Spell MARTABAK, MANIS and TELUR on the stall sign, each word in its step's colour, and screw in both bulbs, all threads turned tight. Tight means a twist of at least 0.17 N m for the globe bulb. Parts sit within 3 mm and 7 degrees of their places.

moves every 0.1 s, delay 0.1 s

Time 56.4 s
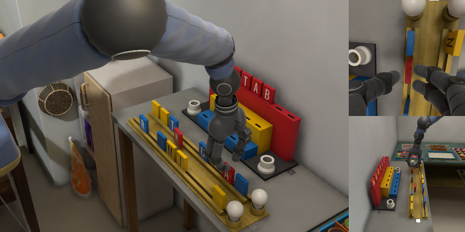C533 R540691481512599507416514447022t500477677i515521678m485521678e481553392

R499507500
R499516500t500504500i500496500m500496500
R499518500t500505500i500495500m500495500
R499513500t500505500i500495500m500495500
R498506500t500505500i500495500m500495500
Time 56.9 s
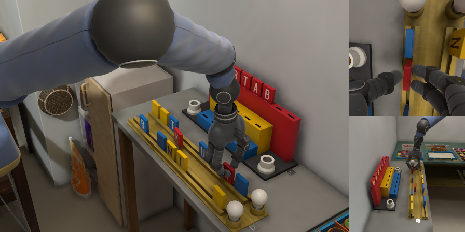C533 R540698481511599507416513447014t500481677i515518678m485518678e484556392

R498501500t500505500i500495500m500495500
Rt500501500i500499500m500499500
R498497500t500503499i500498499m500498499
R499490500t500507497i500495498m500495498
R500481501t500509496i500493497m500493497
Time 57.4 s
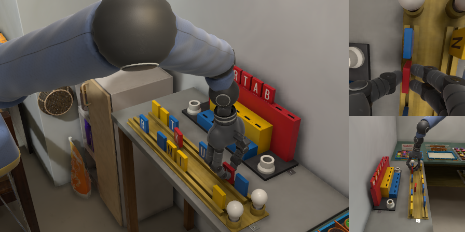C533 R540699481511599507416513447009t500483677i515515678m485515678e485557392

R503469505
R509458511t500509496i500492497m500492497
R516455519501500499500t500508497
R522459524501500498500
R525463528503500496500e502486518
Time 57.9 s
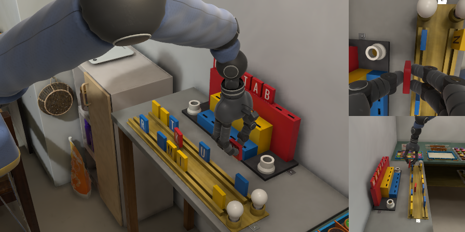C533 R545680488513599508416515448007t500485676i515515678m485515678e481549395

R527465530505500493500
R528467530505500491500
R529470531505500491500
R530473533504500494500
R531477534503500496500
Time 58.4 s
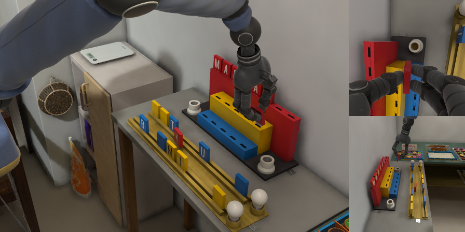C533 R562662505525596515419529449007t500485676i515515678m485515678e482542405

R530484532
R526490527
R517498518
R508503508
R502502502
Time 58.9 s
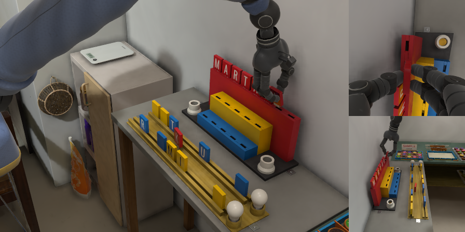C533 R576658519527595516420531450007t500485676i515515678m485515678e488538422

hold
hold
hold
hold
R501504501
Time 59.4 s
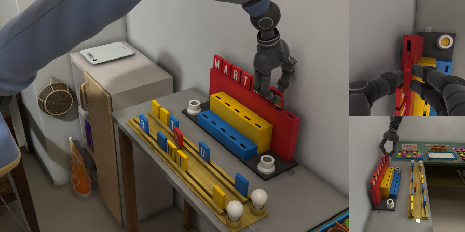C533 R577658520527595517420532450007t500485676i515515678m485515678e489539422

R502510502501500499500
R502508502503500497500
R501503502504500494500
R501501502505500491500
R502501503506500490500
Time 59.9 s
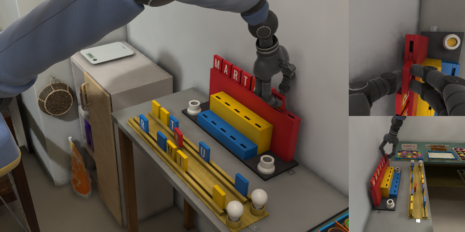C533 R579662521533592521422539451008t500484677i515514678m485514678e490542419

R502503502506500491500
R502503502505500493500
Ri500495499m500495499
R501499502501500498500
hold
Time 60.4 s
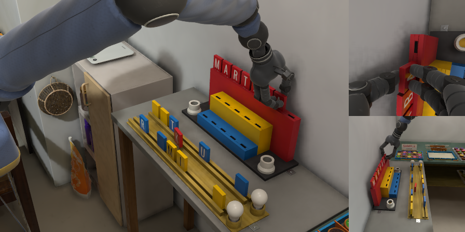C533 R580663521543586527427550454009t500482678i515514677m485514677e490548411

hold
Rt500509496i500496499m500496499
R501498501t500503499i500499500m500499500
Rt500499500i500501500m500501500
R500497501t500498500i500502500m500502500
R499496501t500498499i500503500m500503500
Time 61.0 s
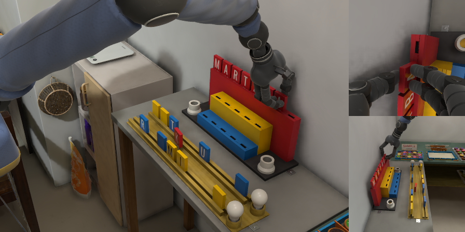C533 R580663521543586527427551454012t500480678i515514677m485515677e490548411

R499495501t500497499i500504500m500504500
R498489500t500497499i500506501m500506501
R495482500501502500500t500498499i500505501
R481478501503508503500t500499499i500502501m500502501
R467479502506515507500t500501499
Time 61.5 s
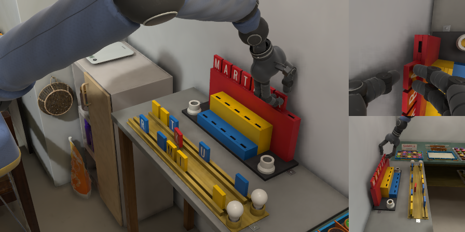C533 R580659522544586528427552456022t500476677i515521678m485521678e488546410

R463488502509525511500t500501500
R464499502511533515500t500501500
R465505503512537516500
R466507502512538516500
R467508501511538516500
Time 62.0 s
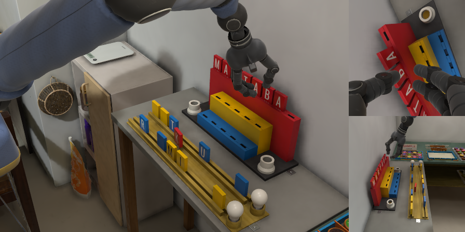C533 R561655523538590523407537508022t500477676i515521678m485521678e486545407

R467509501510538515500e511515501
R468510502509539514500e512515503
R469511502508539514500
R469511503507539513500
R469512503507539512500
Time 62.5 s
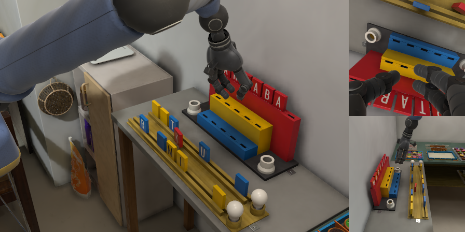C533 R544661524527595517434506575022t500477676i515521678m485521678e490550409

R471512501506539511500
R471513501505539511500
R471514502505539511500
R472514502504539510500
R472515501503540509500
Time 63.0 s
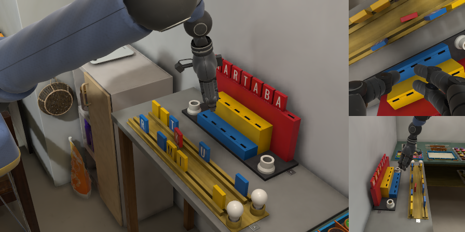C533 R527669525518598510504489599022t500477676i515521678m485521678e493551414

R472515502502540509500e510509510
R473518502501540508500e511510512
R475519502501540508500e510510512
R474521501500537507500e513517509
R474525501500530505500e515522508
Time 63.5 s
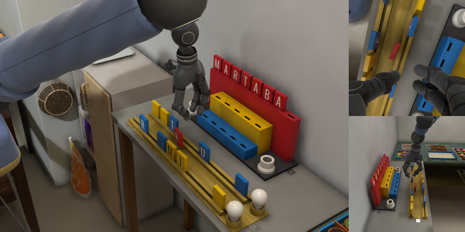C533 R513680526507600504574492567022t500477676i515521678m485521678e498553421

R480526501500520503500e513518508
R488519500500509502500e508512505
R494510500e504508501
R497503500e502506498
Re501504498
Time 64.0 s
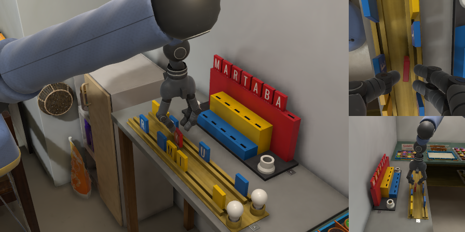C533 R504692526503600501592497540022t500477676i515521678m485521678e503560426

hold
hold
hold
R499507501
R499516501500500499500t500504500i500496500m500496500e509516503
R499517500t500505500i500495500m500495500e509518502
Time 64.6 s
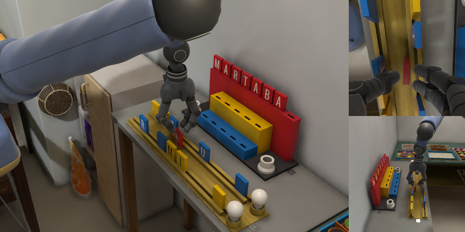C533 R504694526503600501591497540021t500477676i515521678m485521678e504561427

R499513500t500505500i500495500m500495500e506513501
R498507500t500505500i500495500m500495500
R498502500t500505500i500495500m500495500
R498499499t500502500i500495500m500495500
R499496500t500502499i500498499m500498499
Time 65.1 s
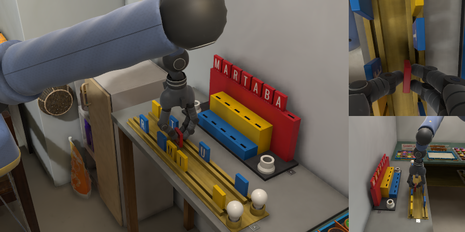C533 R504700526503600501591496540009t500483677i515515679m485515679e507565428

R499490500t500505497i500496498m500496498
R501482499t500509496i500495497m500495497
R508470497i500494497m500494497
R518461496t500509497
R529461493500499499500m500494498
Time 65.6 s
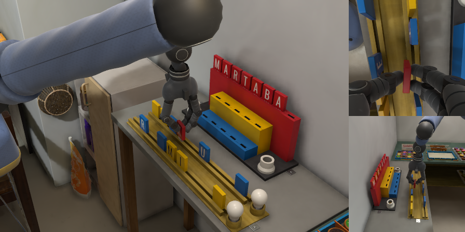C533 R507690525503600502591496540007t500484676i515514678m485514678e504563424

R538465491501499497500e492501478
R542469490502498496500e493505478
R543471489502497495500e490495483
R544473489502497494500e488487487
R545474489502497494500e490492488
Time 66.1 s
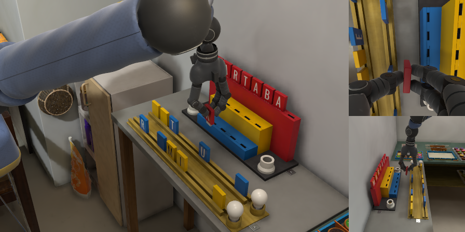C533 R530672520509599506589490544007t500485676i515514678m485514678e498560413

R546476489502497494500
R547478488502497493500
R548479489503497493500
R548481489503497494500
R548483489502497494500
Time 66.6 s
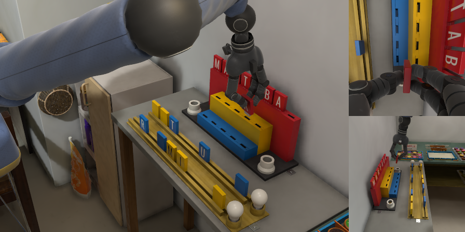C533 R557661513518598512585479548007t500485676i515514678m485514678e494559407

R548485490502497493500
R544490491
R538495492501499496500
R526500496
R513504498
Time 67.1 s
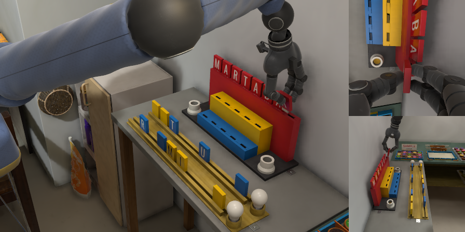C533 R582656508524596516581471551007t500485676i515514678m485514678e495559407

R504503500
hold
hold
hold
hold
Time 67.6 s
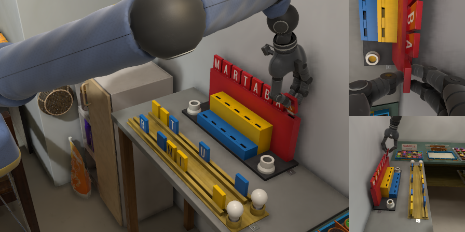C533 R584657508525595516581470551007t500485676i515514678m485514678e496560408

R499498501
R498498501
hold
hold
hold
R500503502
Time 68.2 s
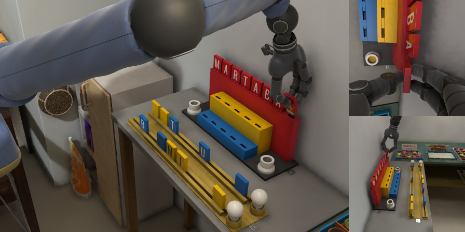C533 R584657508525595516581470551007t500485676i515514678m485514678e496560408

R500507503499501500500
R500508502
R500506502500500499500
R500504501503499495500
R500502500506500491500
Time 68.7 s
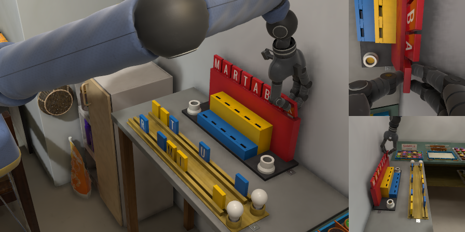C533 R585661510527595515581469550007t500485676i515514678m485514678e497561410

R500501500508500487500
R501502502509500485500
R501504502508500487500t500507498i500492498m500492497
R501504502506500490500
R500502503504500494500t500505498i500490496m500489495
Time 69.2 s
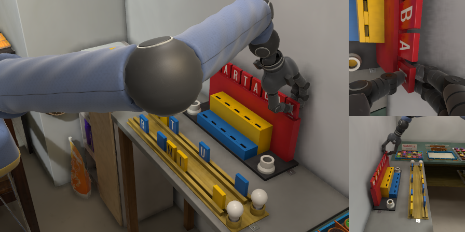C533 R586663510547584528571446544008t500486675i515517679m485517679e495577393

R500500502
hold
hold
R500498501t500504500i500492497m500492497
R500497501t500501500i500497499m500497499
R500496501t500499500i500501500m500501500
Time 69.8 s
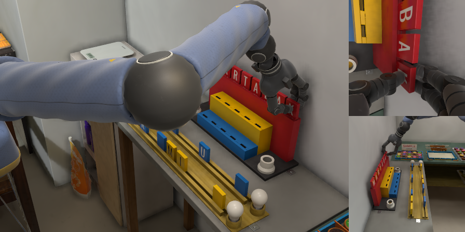C533 R586664510549582529570443543008t500486674i515516679m485517679e494581389

R500496501t500498500i500502500m500502500
R499496500t500497500i500503500m500503500
R499494500t500496500i500504499m500504499
R498489500t500493501i500506499m500505499
R494484499t500493502i500503499m500503499
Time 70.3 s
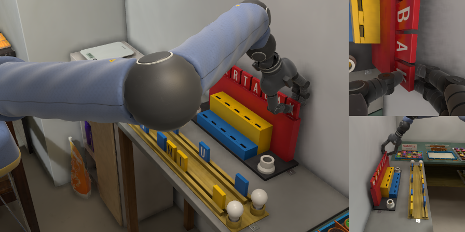C533 R587663511549582530569442543016t500482675i515520680m485521680e494581389

R477484494t500497501i500502499m500501499
R460489491t500499501i500500499
R450499492499500501500e495529480
R446508495497500504500
R446513499494500509500i500499500
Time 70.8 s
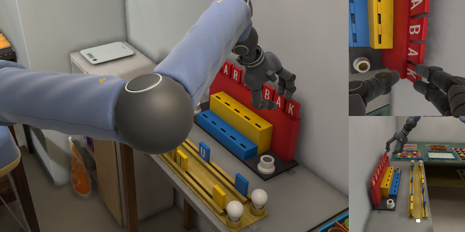C533 R572658508549582530569442543024t500476676i515523678m485523678e491589381

R447515500491500514500
R448517501490500516500
R448519501490500517500
R449520501490499517500
R450521501490499517500
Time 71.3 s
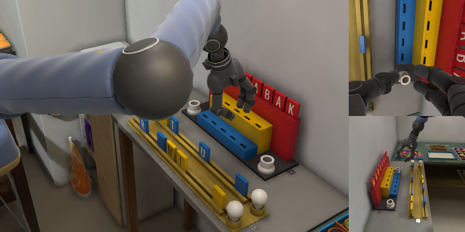C533 R543667507529594517580466550024t500476677i515522678m485523678e491573389

R450523502490500517500
R451523503491500516500
R450524503494500512500e504481526
R451525502497500507500e502488517
R455523501e505502509
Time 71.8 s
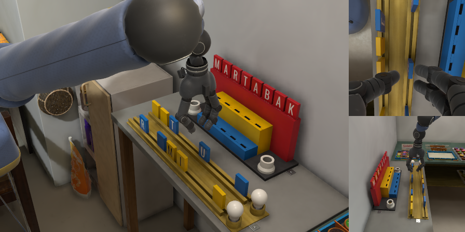C533 R516681508504600501585496553024t500476677i515522678m485523678e494559406

R461521501500500502500e507509504
R474515501e506509503
R485510501
R493504500
hold
